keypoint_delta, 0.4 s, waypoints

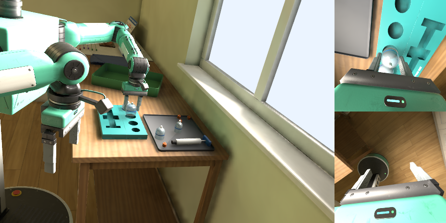R -169 391 555, 0 100 0, -11 0 -99, 110. L -66 566 1230, -1 100 0, -94 -1 -34, 49. Base. Camera 633, 7 41 91, 98 -18 0

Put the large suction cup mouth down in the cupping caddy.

R500500500 L500504499505500501496500498 B500500500
